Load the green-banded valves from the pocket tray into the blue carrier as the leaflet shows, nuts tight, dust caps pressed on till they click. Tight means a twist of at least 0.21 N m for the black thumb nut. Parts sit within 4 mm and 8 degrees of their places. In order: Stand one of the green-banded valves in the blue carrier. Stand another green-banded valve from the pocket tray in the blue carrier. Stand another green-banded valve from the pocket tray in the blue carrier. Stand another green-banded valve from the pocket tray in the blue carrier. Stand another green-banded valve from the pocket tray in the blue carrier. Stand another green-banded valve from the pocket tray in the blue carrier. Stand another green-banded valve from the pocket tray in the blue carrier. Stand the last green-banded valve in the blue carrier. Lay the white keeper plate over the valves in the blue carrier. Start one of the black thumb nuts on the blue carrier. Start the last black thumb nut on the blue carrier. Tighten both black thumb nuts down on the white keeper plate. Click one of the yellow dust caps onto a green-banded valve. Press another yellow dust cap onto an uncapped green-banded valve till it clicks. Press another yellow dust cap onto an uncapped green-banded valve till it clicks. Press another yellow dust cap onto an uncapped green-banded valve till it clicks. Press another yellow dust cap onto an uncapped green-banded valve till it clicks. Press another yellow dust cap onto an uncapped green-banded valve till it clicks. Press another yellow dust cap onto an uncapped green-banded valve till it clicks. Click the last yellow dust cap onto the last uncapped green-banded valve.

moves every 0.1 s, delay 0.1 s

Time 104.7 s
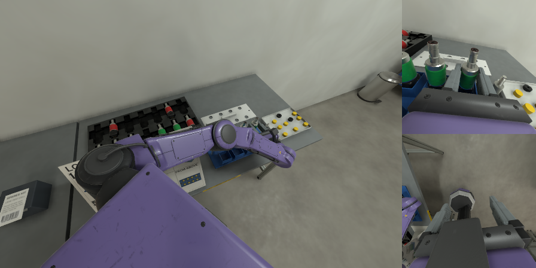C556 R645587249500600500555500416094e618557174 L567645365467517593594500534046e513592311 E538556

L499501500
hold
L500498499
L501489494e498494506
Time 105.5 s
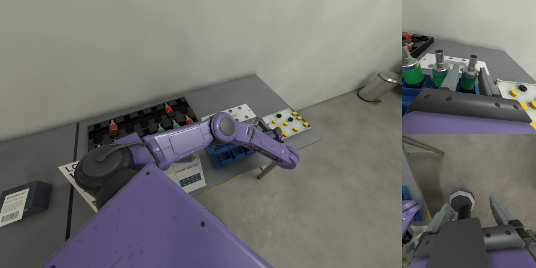C556 R645587249500600500555500416094e618557174 L566636359467518593594500533045e512584316 E538556

L459446485490500496500e479403527
L437460494477499492500
L421477500463499487506
L415493504452498480500e382451564
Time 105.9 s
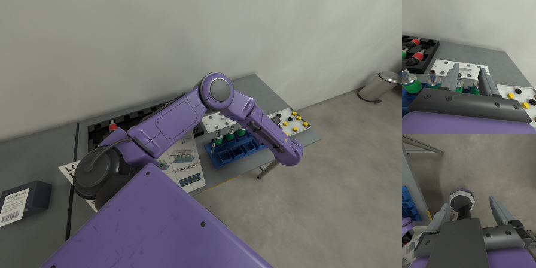C556 R645587249500600500555500416094e617557175 L550622356471538588595499532050e498556330 E538556

L414503505448496475500e362467553
L418511505447495473500e353489535
L421516502447494473500
L424520502448495475500
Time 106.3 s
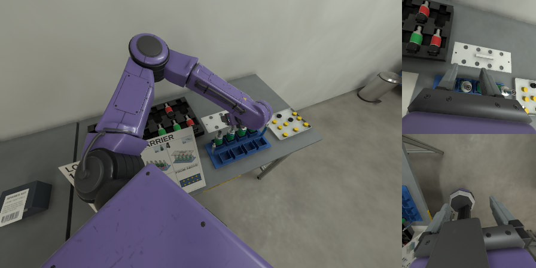C556 R645587249500600500555500416094e618557174 L524624358485585550592493538051e454550344 E538556

L423523504448496478500
L422526506449499480500
L422528509450501481500
L423529510452502481500
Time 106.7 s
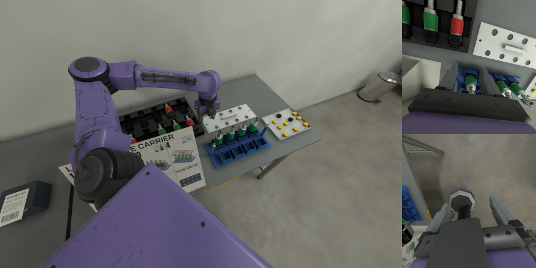C556 R645587249500600500555500416094e618557174 L499632359506600496590496543051e417564337 E538556

L425530511455502482500
L429530512460502484500
L435528514468501487500
L447524514479501492500
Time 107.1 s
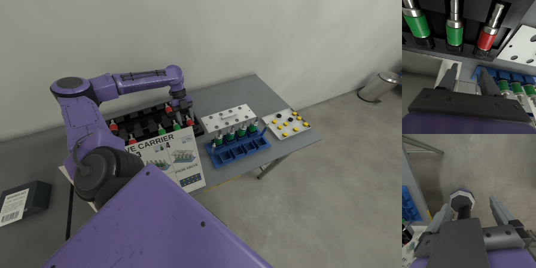C556 R645587249500600500555500416094e618557174 L476641363523585452591499542051e408571331 E538556

L459520512489500496500
L475513507
hold
L496502501
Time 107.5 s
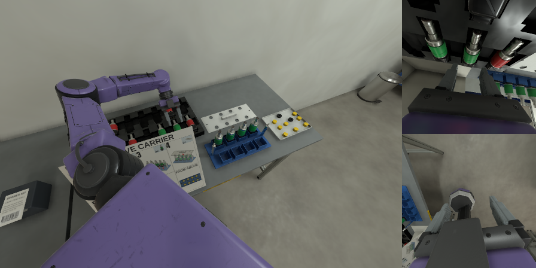C556 R645587249500600500555500416094e618557174 L465646366526579444591500542051e409572332 E538556

hold
hold
hold
L501510501
L502520501
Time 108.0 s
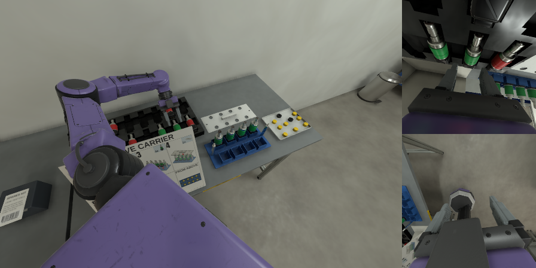C556 R645587249500600500555500416094e618557174 L465647366526579444591500542051e409572332 E538556

L502527501
L502528501500499500500
L501524501
L500520500
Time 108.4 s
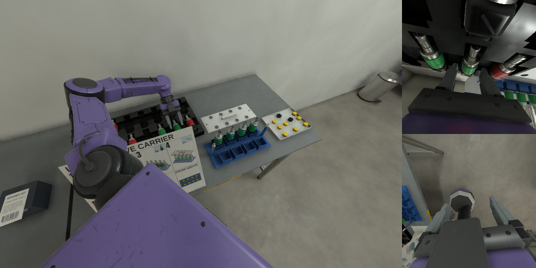C556 R645587249500600500555500416094e618557174 L466656367526578444591500542051e413573334 E538556

L500512500
L500506500501500500460
L500502500501500500460
L500500500501500500463
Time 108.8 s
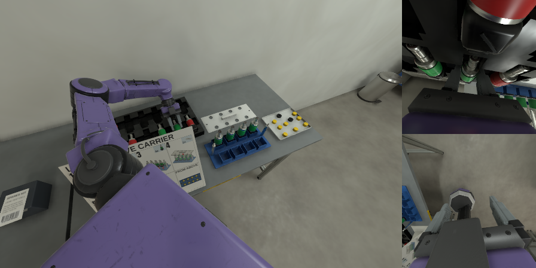C556 R645587249500600500555500416094e618557174 L466659367526579444591500542037e414574335 E538556

hold
L500498500
L500488500500500500500
L500476500501500500500
L502464499507500503500
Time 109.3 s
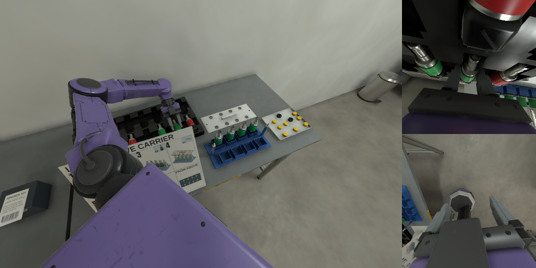C556 R645587249500600500555500416094e618557174 L466656367526579445591500542037e412573334 E538556

L505456497514500507500
L514449492525500512500
L523442487535500516500
L533440482542500518500
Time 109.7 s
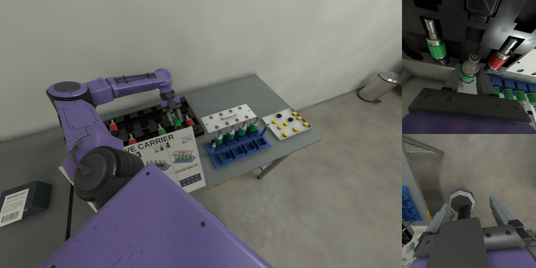C556 R645587249500600500555500416094e618557174 L469641365516592464591500542037e403572326 E538556

L541439479546500520500
L548443477547500520500
L553447476547500520500e542471535
L558453476545500519500
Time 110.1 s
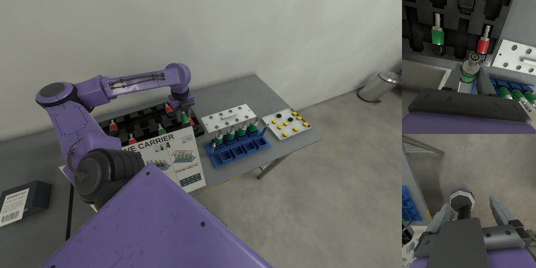C556 R645587249500600500555500416094e618557174 L483623358494599515591499542037e406568329 E538556

L562458475543501518500
L566465475540501516500
L569471475538501515500
L574481476531501513500e633441498
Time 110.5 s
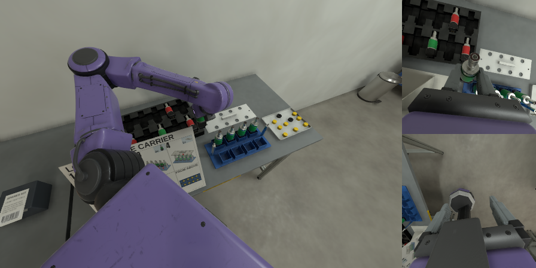C556 R645587249500600500555500416094e618557174 L503611350476579557591498541037e438550342 E538556

L578490476523501510500e627459482
L581502478514501506500e611485477
L582512481507502503500e595506476
L581522485e581524478
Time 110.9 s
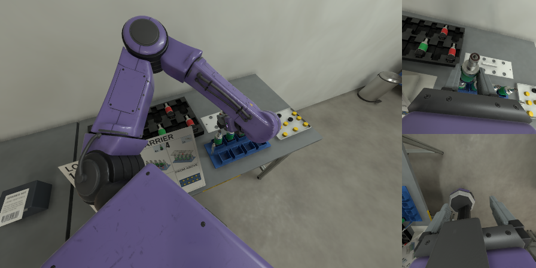C556 R645587249500600500555500416094e617557174 L528609344469562572592499540037e476540336 E538556

L580530490e572537478
L578538495499502500500e564548478
L576543499e558558476
Re499497499 L570547503e551564474
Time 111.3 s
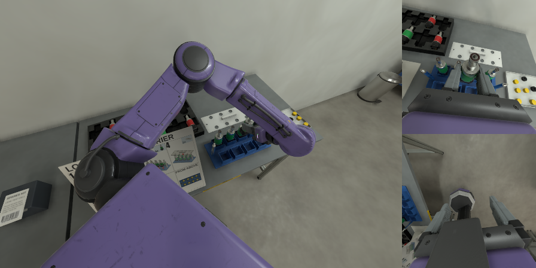C556 R645587249500600500555500416094e618557174 L554620342469561573592500539037e499553328 E538556

L563548507e544564470
Re499497499 L549542509e533556471
L535533508
L519521506500501499500
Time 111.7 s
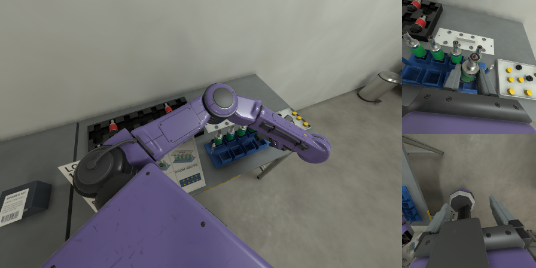C556 R645587249500600500555500416094e617556174 L572633344469561573592500539037e511571318 E538556

hold
hold
hold
hold
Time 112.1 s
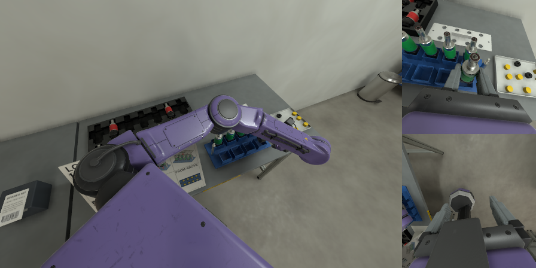C556 R645587249500600500555500416094e617556174 L574636344470562573592500538037e513574317 E538556

L500500500
hold
hold
L501506500
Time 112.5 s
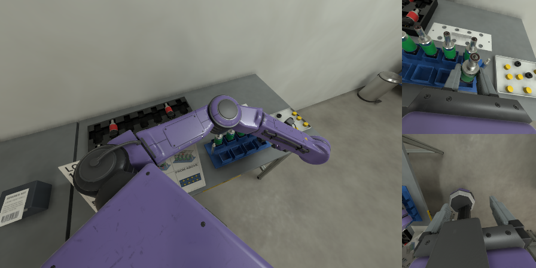C556 R645587249500600500555500416094e617556174 L574636344470562573592500538037e513575317 E538556

L501513500499500500500
L501520500
L501522500
L500522500
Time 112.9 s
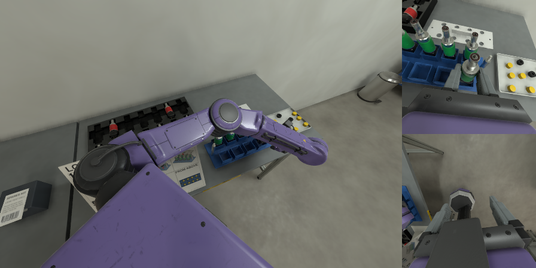C556 R645587249500600500555500416094e617556174 L575641345470562572592500539037e514578315 E538556

L500519499
L499513500
hold
hold
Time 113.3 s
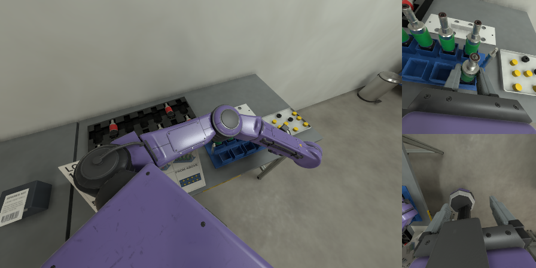C556 R645587249500600500555500416094e617556174 L575646345470562572592500538037e514580314 E538556

hold
hold
L500502500499500500514
L500502500499500500508
hold
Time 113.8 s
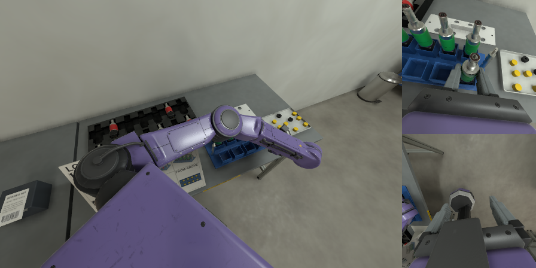C556 R645587249500600500555500416094e617556174 L575647345470562572592500538047e514581314 E538556

hold
L500498499
L502489494e501496500
L504477488e502490500
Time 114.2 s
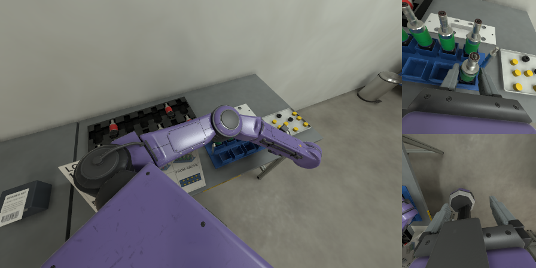C556 R645587249500600500555500416094e617556174 L575646344470562572592500538045e514580314 E538556

L502462482e500479504
Re500500500 L496450478500500499500e496465510
L478444481497499497500e481450526
L458445486493499494500e463442541
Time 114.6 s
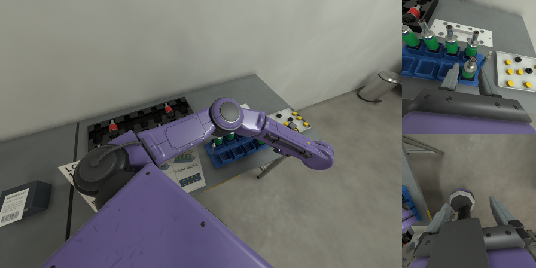C556 R645587249500600500555500416094e617556174 L574633338471563572592499538045e512571317 E538556

L438457493482499489500e434450561
L425471498472499485506e407468570
L419485502463500481500e384494570
L416495505459500480500e367516558
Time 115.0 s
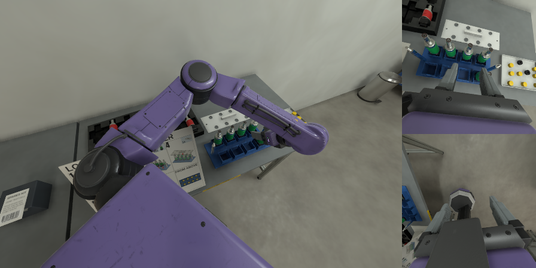C556 R645587249500600500555500416094e617556174 L554621336482582554592495538051e487559338 E538556

L416502507459500480500e361532538
L417508508459501481500e361538515
Re501502501 L418512509461501482500e365536493
L418514510462501483500e376527474
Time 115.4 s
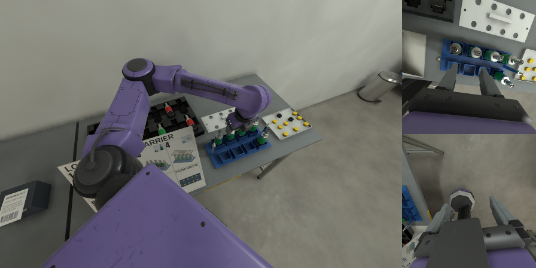C556 R645586249500600500555500416094e618556174 L528622338503599512591492540051e443569346 E538556

L418516512464501485500e391518461
L418518514466501486500
L419519515468501488500
L419520517470501489500
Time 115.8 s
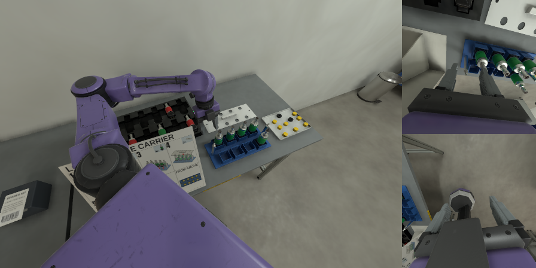C556 R645587249500600500555500416094e618557174 L502628343519595475591493541051e411574333 E538556

L420522518472501490500
L419524520475501492500
L419526522481501494500
L419527523487501497500
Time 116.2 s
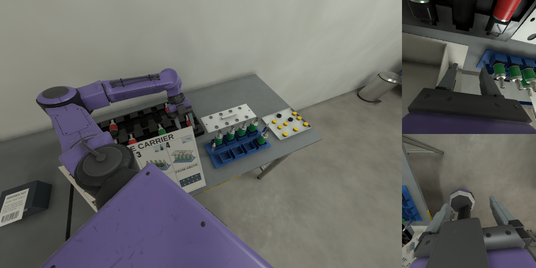C556 R645587249500600500555500416094e618557174 L476635349527582449591496542051e400573323 E538556

L422528524493501500500
L427528523497501502500
L439524519500501503500
L454518515
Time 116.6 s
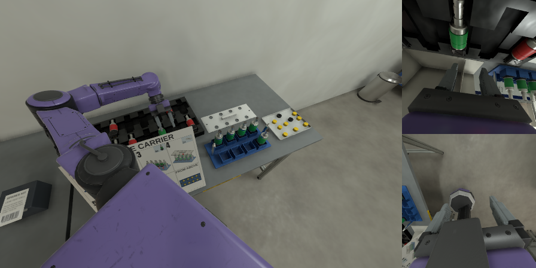C556 R645587249500600500555500416094e618557174 L453644356527578444591499541051e397573320 E538556

L472511509
hold
L496502501500500501500
hold
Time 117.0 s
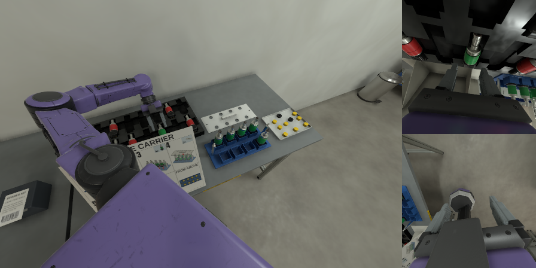C556 R645587249500600500555500416094e618557174 L446647358525579444591499541051e396573319 E538556

L500500500
hold
L500505501
L501515502500499500500
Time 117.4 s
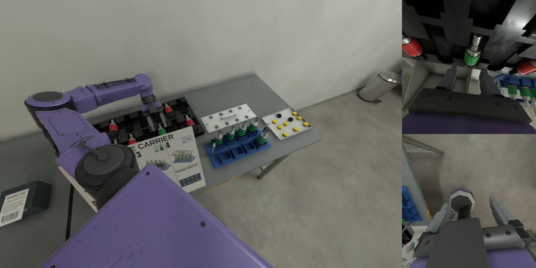C556 R645587249500600500555500416094e618557174 L446647358525579444591500541051e397573319 E538556

L502523502
L502527501500498500500
L502526501
L500522500
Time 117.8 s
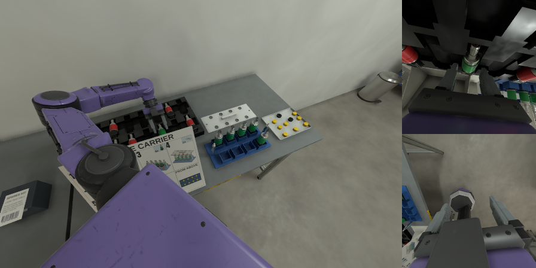C556 R645587249500600500555500416094e618557174 L446654359526579444591500542051e399574322 E538556

L500516500
hold
L500504500500500500460
L500501500500500500460
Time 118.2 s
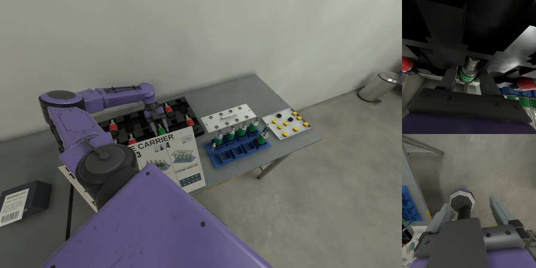C556 R645587249500600500555500416094e618557174 L447659359526579444591500542037e400575323 E538556

L500500500500500500463
hold
L500494500
L500482500
L505467499502500501500
L513456496505499504500
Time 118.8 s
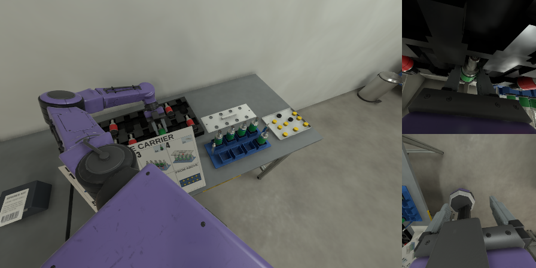C556 R645587249500600500555500416094e618557174 L447656359526579444591500542037e398574321 E538556

L527450491509499507500
Re500501500 L542447486513498510500e490489488
Re499497499 L555448482516498513500
L563451479517497514500
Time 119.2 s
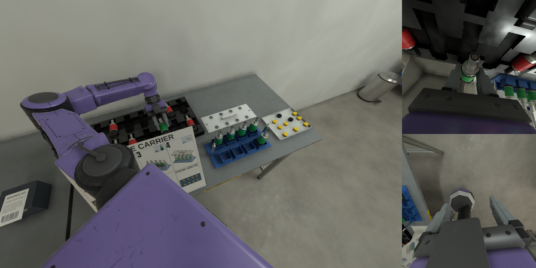C556 R645586249500600500555500416094e618557174 L455640356520586454590503544037e395571317 E538556

L568455477517497515500
L571459477517497515500
L572464476518498516500
L574469476519499516500
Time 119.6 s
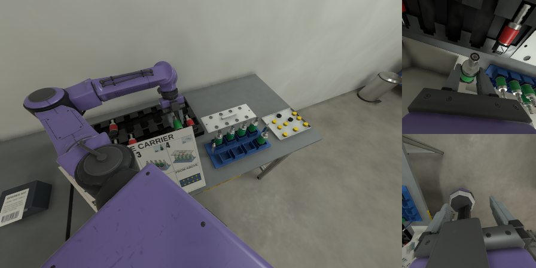C556 R645587249500600500555500416094e618556174 L477626349505596472587509548037e403572326 E538556

L576475475521500516500
L578481475522502516500
L580488476524503516500e605488543
L581495478525505516500e615481530
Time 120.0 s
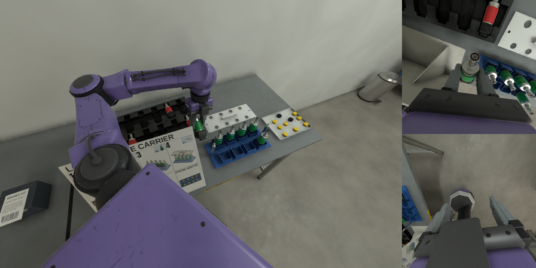C556 R645587249500600500555500416094e618556174 L501618342487599495586514550037e429571343 E538556

L581503480527506514500e617481515
L581511483528508513500e617482499
L580520487530509511500e615483483
L579528493532510509500
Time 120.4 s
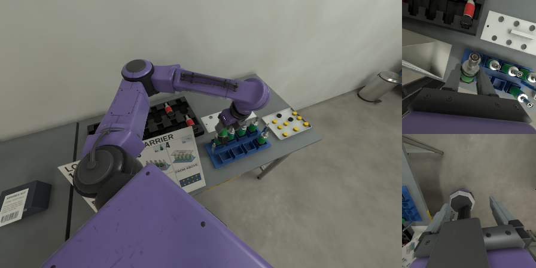C556 R645587249500600500555500416094e617556174 L527619336471592525587514548037e467565345 E538556

L574534500534510507500
L567537506533510505500e583511457
L554534509529508504500
L539527511523506502500
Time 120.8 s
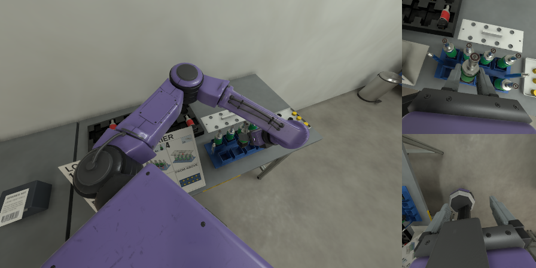C556 R645587249500600500555500416094e617556174 L551630336468574559590506542037e497566333 E538556

L523518509516504501500
hold
L503505503
hold
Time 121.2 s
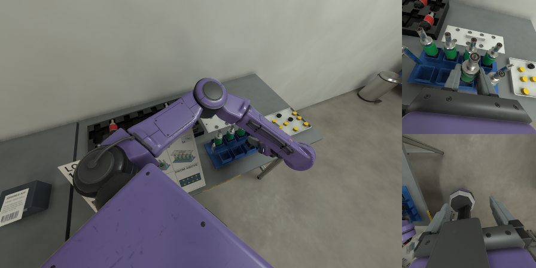C556 R645586249500600500555500416094e617556174 L559635338470562573592500539037e504570327 E538556

hold
hold
L500507500
L499513500
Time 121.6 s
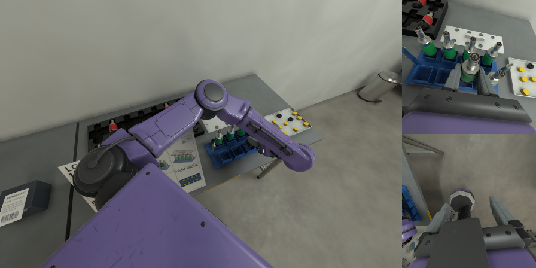C556 R645586249500600500555500416094e617556174 L559636338470562573592500539037e504570327 E538556

L499520500
L500521500e500519499
L500522500e501519498
L500520500
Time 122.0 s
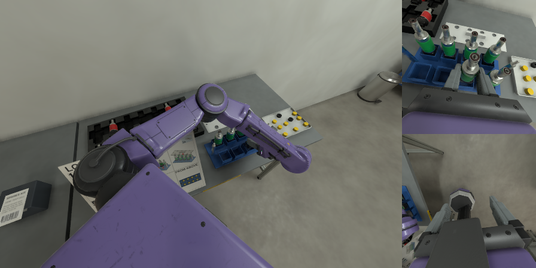C556 R645586249500600500555500416094e617556174 L559642338469562572592500539037e504575326 E538556

L500514500
hold
hold
hold
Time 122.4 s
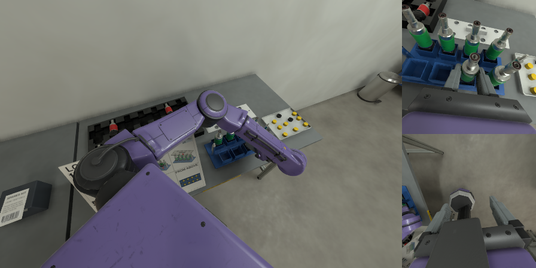C556 R645587249500600500555500416094e618556174 L560646338470561573592500539037e505578326 E538556

hold
L499502500499500500515
L499502500499500500508
hold
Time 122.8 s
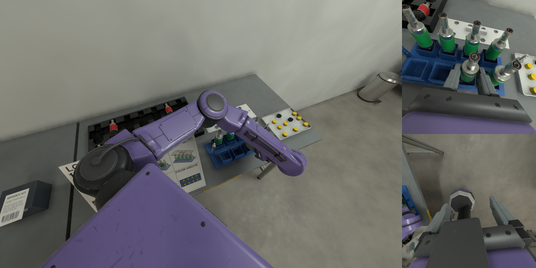C556 R645587249500600500555500416094e617556174 L559647338470561573592500539045e505578326 E538556

hold
L500498499
L502490494
L504479489
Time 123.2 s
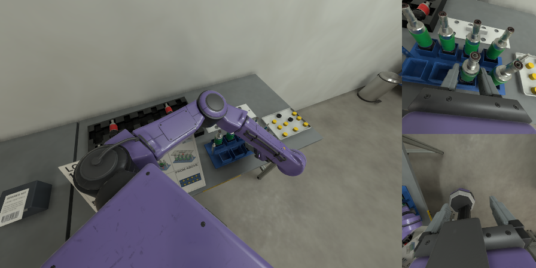C556 R645587249500600500555500416094e618556174 L559646338469562572592500539045e505578326 E538556

Re500500500 L505463484e505472496
L501450483e504456495
L489440492498496496500e491443504
L474436503497492492500
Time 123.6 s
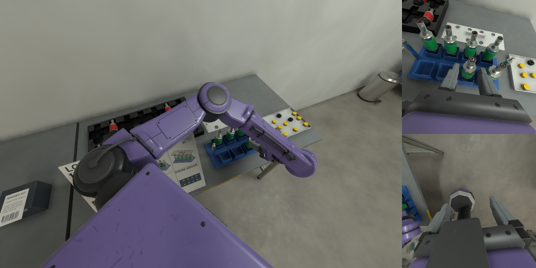C556 R645587249500600500555500416094e617556174 L560633333470562572592499539045e505566325 E538556

L458440518494486486500
L447447527491483482500e431453536
L440456534489480479500e415468540
L436462537488479478500e404481537
